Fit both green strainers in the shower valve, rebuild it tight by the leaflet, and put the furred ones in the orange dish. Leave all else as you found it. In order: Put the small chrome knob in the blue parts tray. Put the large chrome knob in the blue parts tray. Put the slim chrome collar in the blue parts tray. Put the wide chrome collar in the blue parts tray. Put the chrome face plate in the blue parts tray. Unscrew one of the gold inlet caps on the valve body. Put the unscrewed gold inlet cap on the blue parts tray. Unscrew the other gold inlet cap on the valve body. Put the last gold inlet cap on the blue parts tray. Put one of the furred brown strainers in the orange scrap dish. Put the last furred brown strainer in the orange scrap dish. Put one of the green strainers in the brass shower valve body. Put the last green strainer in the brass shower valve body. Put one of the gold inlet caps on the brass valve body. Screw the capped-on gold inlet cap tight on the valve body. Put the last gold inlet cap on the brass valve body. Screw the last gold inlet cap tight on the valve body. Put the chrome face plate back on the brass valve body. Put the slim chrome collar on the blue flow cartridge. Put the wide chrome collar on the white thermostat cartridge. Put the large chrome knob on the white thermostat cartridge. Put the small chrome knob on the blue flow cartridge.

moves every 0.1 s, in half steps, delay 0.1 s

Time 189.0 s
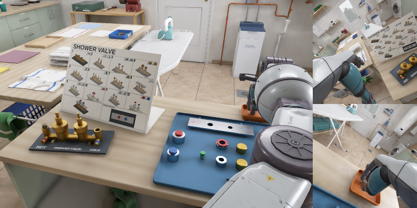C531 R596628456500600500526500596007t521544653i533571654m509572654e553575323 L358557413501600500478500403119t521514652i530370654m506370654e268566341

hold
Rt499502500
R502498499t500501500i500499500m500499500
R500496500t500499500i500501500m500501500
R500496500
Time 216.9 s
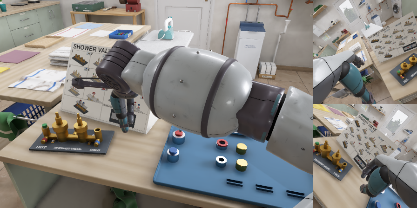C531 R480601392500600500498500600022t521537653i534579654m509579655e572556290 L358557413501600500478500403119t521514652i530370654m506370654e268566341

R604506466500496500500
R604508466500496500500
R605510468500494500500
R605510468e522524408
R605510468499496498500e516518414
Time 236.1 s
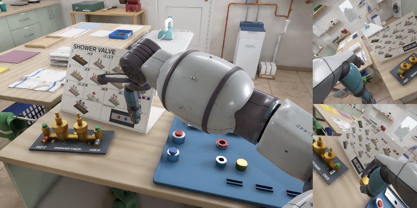C531 R474602409501600500479500598021t521538653i534579655m509579654e565564306 L358557413501600499478500403119t521514652i530370654m506370654e268566341

R390482514501478502500t501527491i498485495e454486565
R390482514501478502500e449486566
R390484513501480502500e445488566
R389488512500480500500e442490566
R389490512500478500500e439496565
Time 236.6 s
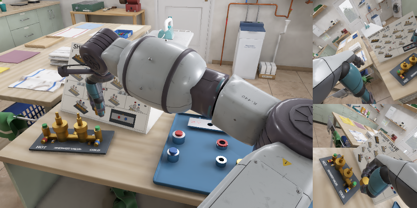C531 R445598412501600500461501592021t520537653i534579655m509579654e551560324 L358557413501600500478500403119t521514652i530370654m506370654e268566341

R389496512501478502500e436498563 Le500502500
R388496515501478502500e430494561
R387496513501478502500e430492557
R388504510500478500500
R390504514501480502500
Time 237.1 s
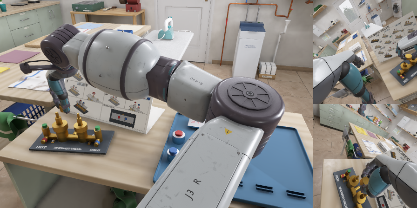C531 R415597415501600499443501582021t520537653i534579655m509579654e532559340 L358557412501600500478500403119t521514652i530370654m506370654e268566341

R396516512501480502500e429512548
R427540509501480502500e452524533
R460558504501484502500e474532519
R488556503501488502500
R497540499501492502500
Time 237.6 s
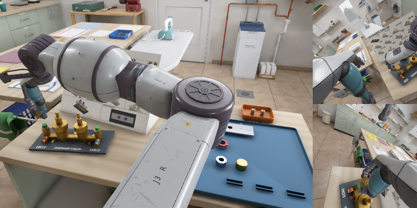C531 R399608417500600500430500572021t520537653i534579655m509579654e520565348 L358557413501600500478500403119t521514652i530370654m506370654e268566341

R502524499
hold
hold
hold
R501508497
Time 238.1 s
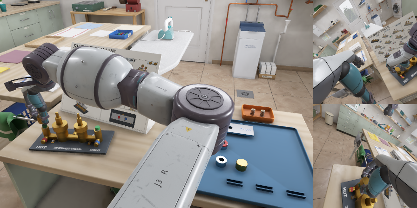C531 R399610416500600500430500571021t520537653i534578654m509579654e521567348 L358557413501600500478500403119t521514652i530370654m506370654e268566341

R501520497
R501532497
R501534497
R499526498
R500514500
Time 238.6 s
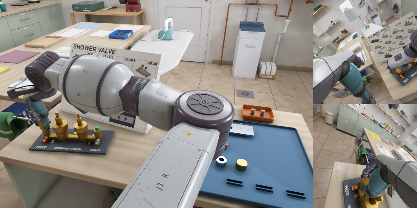C531 R399617416500600500430500571021t520537653i534578654m509579654e521571348 L358557413501600500478500403119t521514652i530370654m506370654e268566341

hold
Rt503528490
hold
R500502500
hold
R500502500500510500500
R500502500500526500500e497484502
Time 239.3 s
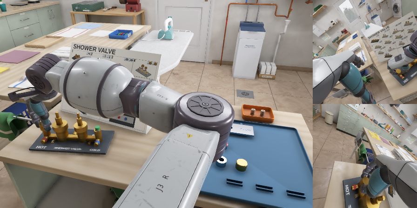C531 R399618416499600500433500575021t520537653i534578654m509579654e521571348 L358557413501600500478500403119t521514652i530370654m506370654e268566341

R500502500499550498500
R497502499499572498500
R497502499501582497500e455466519
R497502499502584499500
R497502499501586497500e432472527
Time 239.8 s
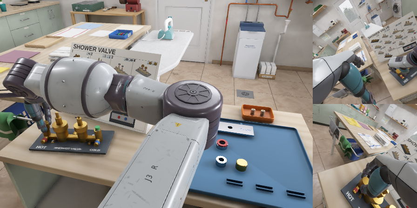C531 R398618416499600500493500600021t520537653i534578654m509579654e513564351 L358557413501600500478500403119t521514652i530370654m506370654e268566341

R498502501501586497500t504527491
R498502501501584497500e412482530
R498500501501578497500
R498500501501550497500
R498500501499520498500
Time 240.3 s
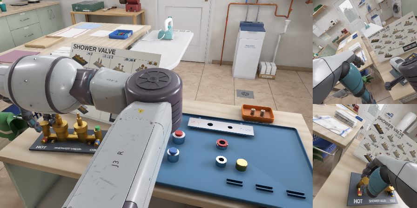C531 R398618416499600501550500587021t520537653i534578654m509579654e496562357 L358557413501600499478500403119t521514652i530370654m506370654e268566341

R500500500499504498500
hold
Rt503521494i498489497m500490497
Rt501507498i499496499m500497499
R502498499500498500500t500499500i500501500m499500500
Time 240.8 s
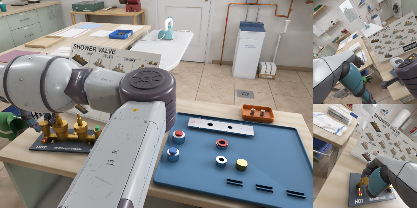C531 R398618416500600500552500586022t520537653i534578655m509580654e495562358 L358557413501600500478500403119t521514652i530370654m506370654e268566341

Rm500501500
R500500500500494500500
R500500500500486500500t499500500i500501500m500501500
R502500499500472500500t500498500i500503500m500503500e530496491
R500500500498440501500m500503499
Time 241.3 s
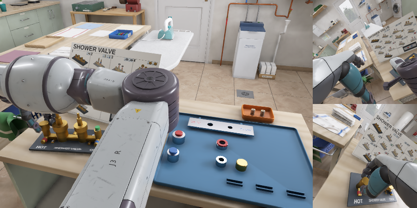C531 R398618416500600500541500591027t520534653i534581655m509582655e498561357 L358557413501600500478500403119t521514652i530370654m506370654e268566341

R503500501498410501500e588512470
R506500501498396501500m500500499
R504500500499398503500m500499501e586514464
R501500502500406504500t501500500m500499501e568508469
R501498502500414504500
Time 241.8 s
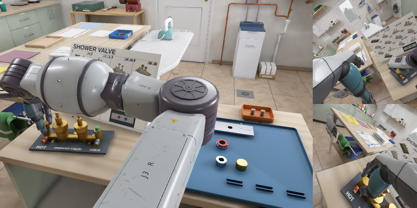C531 R399618416502600500459501591030t520533653i534583655m509583654e517563350 L359557413501600500478500403119t521514652i530370654m506370654e268567341

R501500502499426503500
R502500503499454503500
hold
R500500500499496503500
hold
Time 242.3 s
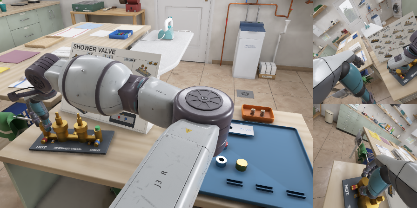C531 R399618416500600500429500571030t521533653i534583655m509583655e521568348 L358557413501600500478500403119t521514652i530370654m506370654e268566341

hold
R500500500498502501500t500502500i500498500m500498500
Rt500505500i500495500m500495500
R500500500500504500500i500495500m500495500
R500500500500508500500t500499500i500494500m500495500e496486500
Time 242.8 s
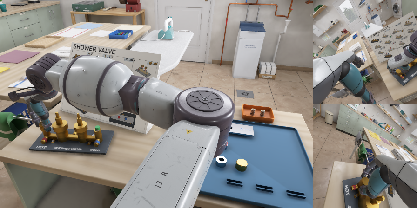C531 R399618416500600500431500572025t521534654i534580655m509580655e521568348 L358557413501600500478500403119t521514652i530370654m506370654e268566341

R500500500500520500500t501511497i499495498m500496498
R500500500500534500500t502522494i498491497m500491496
R499502498500558500500t504531490i497487495m499488494e479494511
R499500498502576499500
R497500499501590497500t504529490i498486495m499486494
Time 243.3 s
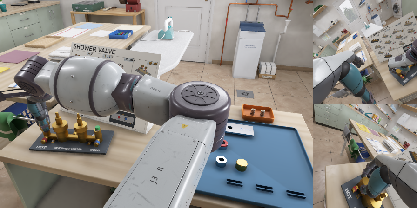C531 R399618416499600499464500593021t520537653i534579654m508578654e517565350 L359557413501600500478500403119t521514652i530370654m506370654e268566341

R497498499501600497500i498485495e425472531
R498498501501606497500e410472534
R497498499501606497500
R497498499501580497500e415486526
R499498498500538496500
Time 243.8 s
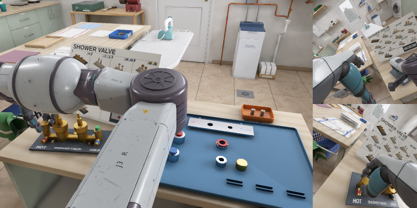C531 R398618416498600500548501588021t519537653i534578654m508579654e497561357 L358557413501600499478500403119t521514652i530370654m506370654e268566341

hold
R500498500501500497500
hold
Rt506527491i497486496m500487495
Rt503513497i499493499m500494498
R500498500500498500500t500499500i501500500m500499500
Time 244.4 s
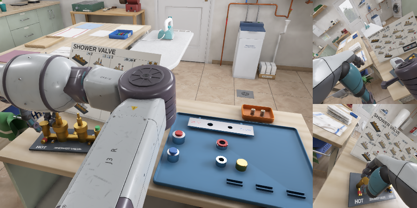C531 R398618416500600500552500586021t520537653i534578655m509579654e495560357 L358557413501600500478500403119t521514652i530370654m506370654e268566341

Ri500500499m499500500
R500500500500496500500i500501499m500501499
R500500500500488500500t500500499
R500500500500478500500t500499500i500501500m500502500
R502500499498454501500t500498500i500503500m500503500
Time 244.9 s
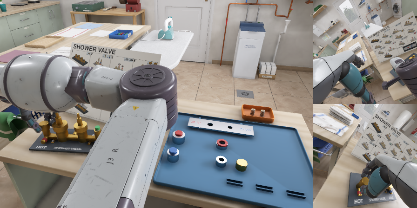C531 R398618416500600500544499590026t520534653i535580654m508581654e497560357 L358557413501600500478500403119t521514652i530370654m506370654e268566341

R502500499498420501500e576510475
R503500501498400501500i500501500
R504498500499396503500i499500500e587522466
R503500501499402503500t501500500e574510467
R503500501500412504500
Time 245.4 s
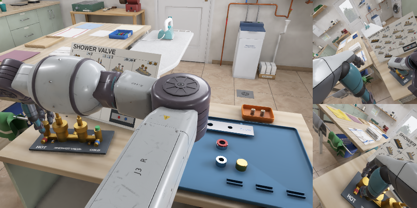C531 R399618416502600500472501596030t520533653i534583654m508583654e516563350 L359557413501600500478500403119t521514652i530370654m506370654e268566341

R501500502499420506500m501500500e537524483
R502502503499442506500t501500500
R502498503499472503500
R500500500
hold
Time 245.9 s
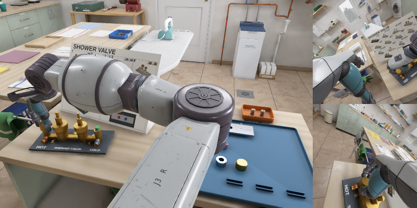C531 R399618416501600500429500571030t521533653i534583654m509583654e521566348 L359557413501600500478500403119t521514652i530370654m506370654e268566341

hold
Ri500501500
Rt500502500i500499500m500498500
Rt500505500i500496500m500496500
R500500500500502500500m500496500
R500500500500504500500t500499500i500496500m500496500
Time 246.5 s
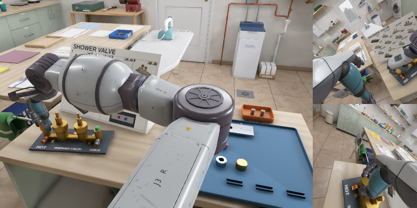C531 R399618416500600500430500571026t521534653i534581654m509581654e521567348 L358557413501600500478500403119t521514652i530370654m506370654e268566341

R500502500500510500500t501506498i499498499m500498499
R499502498500522500500t502517495i499494498m499493497
R499500498500536500500t503528491i498489496m499489495
R499500498500558500500t504529491i498487496m499488495e482492509
R499500498500578500500
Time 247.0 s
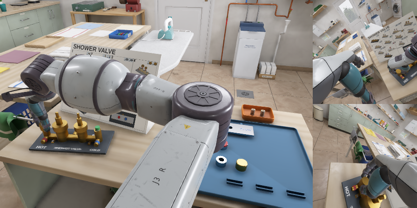C531 R399618416500600499446500584022t521537652i534580654m509579654e519565349 L359557413501600500478500403119t521514652i530370654m506370654e268566341

R497500499502592499500
R496498500501600497500t503526491e419470533
R496498500501606497500e404470535
R497498499501606497500
R498498501502576496500e421488525
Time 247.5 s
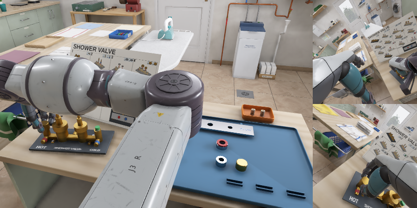C531 R399618416498600499529501596022t521537653i534580654m508579654e500561356 L358557413501600500478500403119t521514652i530370654m506370654e268566341

R498498501500534496500
R500498500500508496500
hold
Rt503521493i498489497m500490496
R500498500500500500500t501510498i499495499m500495499
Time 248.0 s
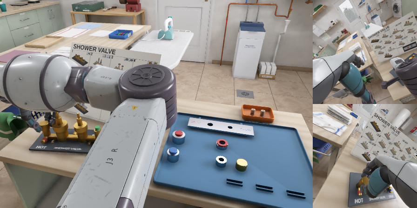C531 R398618416500600500552500586022t521537653i534580654m508579654e495560357 L358557413501600500478500403119t521514652i530370654m506370654e268567341

Rt499500500i500500499m499500500
R500500500500498500500t500499500i500501500m500501500
R500500500500496500500
R500500500500488500500t500500499i500501500m500501499
R500500500500478500500
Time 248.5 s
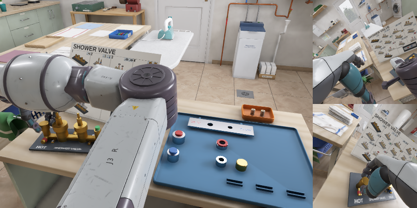C531 R398618416500600500546500589027t521535653i534582654m508582654e496560357 L358557413501600500478500403119t521514652i530370654m506370654e268567341

R500500500500450500500e551502484
R501500502498416501500
R504500500498398501500m501500500e594518466
R504500500499396503500i500499500e589520464
R503498501500404504500e574512467
